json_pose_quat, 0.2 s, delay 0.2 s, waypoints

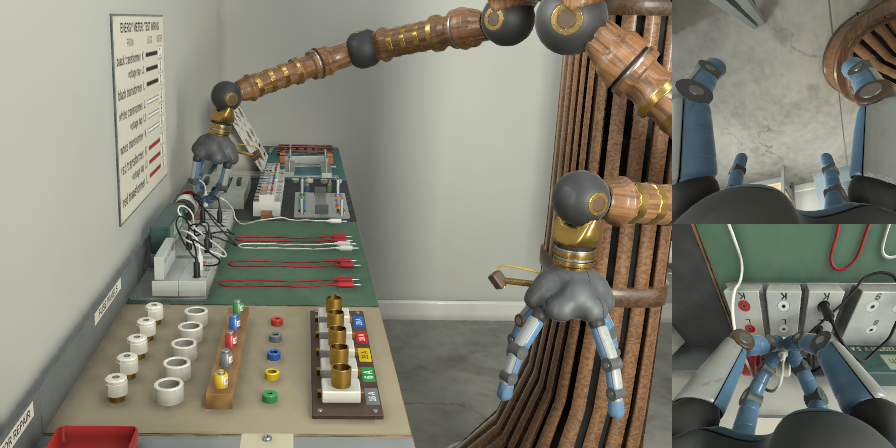R 837 -403 94, 20 -2 -98, 69 72 13, 7, tips 0 -13 176, 11 0 175, 1 13 177, -16 -1 177. L 158 597 51, 0 0 -100, 45 -89 0, 195, tips 0 110 179, 110 0 179, 0 -110 179, -110 0 179. Base. Camera 550 1700 576, -3 -97 -25, -100 3 3
{"right": {"position": [0.837, -0.403, 0.094], "rotation": [0.098, 0.376, 0.921, 0.031], "gripper": 0.007, "thumb": [0.000, -0.013, 0.176], "index": [0.011, 0.000, 0.175], "middle": [0.001, 0.013, 0.177], "ring": [-0.016, -0.001, 0.177]}, "left": {"position": [0.158, 0.597, 0.051], "rotation": [0.001, 0.973, 0.231, 0.001], "gripper": 0.195, "thumb": [0.000, 0.110, 0.179], "index": [0.110, 0.000, 0.179], "middle": [0.000, -0.110, 0.179], "ring": [-0.110, 0.000, 0.179]}, "base": [0.000, 0.000, 0.000]}

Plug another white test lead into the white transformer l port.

{"right": {"position": [0.836, -0.403, 0.081], "rotation": [0.101, 0.375, 0.921, 0.036], "gripper": 0.000, "thumb": [0.000, 0.001, 0.167], "index": [-0.010, 0.000, 0.161], "middle": [0.000, -0.011, 0.160], "ring": [0.010, 0.000, 0.160]}, "left": {"rotation": [0.001, 0.974, 0.227, -0.002]}, "base": [0.000, 0.000, 0.001]}
